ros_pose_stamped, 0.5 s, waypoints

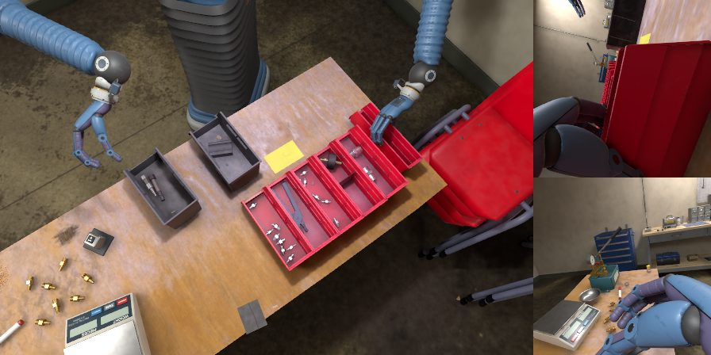R 873 18 327, 69 45 -58, 59 -80 8, 41, tips 15 13 144, 23 70 143, 6 70 142, -11 71 138. L 490 791 58, 58 14 -80, -58 77 -28, 67, tips 15 2 144, 23 -80 141, 6 -80 142, -10 -83 137. Camera 1108 508 1138, -33 -8 -94, -23 97 0
right_pose: {position: {x: 0.8730, y: 0.0181, z: 0.3271}, orientation: {x: -0.837, y: -0.294, z: -0.447, w: 0.109}}
right_gripper: {position: 0.0415}
right_thumb: {thumb_x: 0.0151, thumb_y: 0.0132, thumb_z: 0.1442}
right_index: {index_x: 0.0226, index_y: 0.0695, index_z: 0.1426}
right_middle: {middle_x: 0.0062, middle_y: 0.0698, middle_z: 0.1423}
right_ring: {ring_x: -0.0107, ring_y: 0.0708, ring_z: 0.1375}
left_pose: {position: {x: 0.4900, y: 0.7910, z: 0.0585}, orientation: {x: -0.340, y: 0.885, z: -0.040, w: 0.315}}
left_gripper: {position: 0.0665}
left_thumb: {thumb_x: 0.0148, thumb_y: 0.0016, thumb_z: 0.1438}
left_index: {index_x: 0.0226, index_y: -0.0799, index_z: 0.1410}
left_middle: {middle_x: 0.0058, middle_y: -0.0799, middle_z: 0.1421}
left_ring: {ring_x: -0.0104, ring_y: -0.0828, ring_z: 0.1374}

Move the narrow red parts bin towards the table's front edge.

right_pose: {position: {x: 0.8730, y: 0.0183, z: 0.3272}, orientation: {x: -0.837, y: -0.294, z: -0.447, w: 0.109}}
right_gripper: {position: 0.0414}
right_thumb: {thumb_x: 0.0150, thumb_y: 0.0127, thumb_z: 0.1440}
right_index: {index_x: 0.0226, index_y: 0.0696, index_z: 0.1426}
right_ring: {ring_x: -0.0107, ring_y: 0.0701, ring_z: 0.1374}
left_pose: {position: {x: 0.4813, y: 0.7882, z: 0.0710}, orientation: {x: -0.345, y: 0.876, z: -0.066, w: 0.329}}
left_gripper: {position: 0.0517}
left_thumb: {thumb_x: 0.0152, thumb_y: -0.0244, thumb_z: 0.1469}
left_index: {index_x: 0.0219, index_y: -0.0667, index_z: 0.1390}
left_middle: {middle_x: 0.0058, middle_y: -0.0687, middle_z: 0.1394}
left_ring: {ring_x: -0.0103, ring_y: -0.0777, ring_z: 0.1366}
